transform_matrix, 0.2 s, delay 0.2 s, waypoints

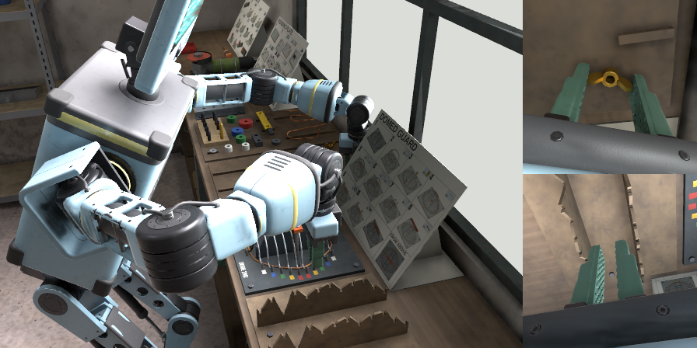R 485 -245 196, 0 0 -100, -30 95 0, 13. L 623 382 18, -1 -1 -100, 100 -5 -1, 41. Base. Camera 464 -1029 868, -8 85 -52, 100 8 -4
right matrix: -0.953 -0.303 0.004 0.485 -0.303 0.953 -0.002 -0.245 -0.003 -0.003 -1.000 0.196; gripper: 0.013
left matrix: 0.053 0.999 -0.008 0.623 0.999 -0.053 -0.006 0.382 -0.007 -0.008 -1.000 0.018; gripper: 0.041
base: 0.000 0.000 0.000

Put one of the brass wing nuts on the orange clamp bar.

right matrix: -0.953 -0.302 0.004 0.486 -0.302 0.953 -0.002 -0.244 -0.003 -0.003 -1.000 0.195
left matrix: 0.044 0.999 -0.009 0.623 0.999 -0.044 -0.007 0.382 -0.007 -0.009 -1.000 0.019; gripper: 0.031
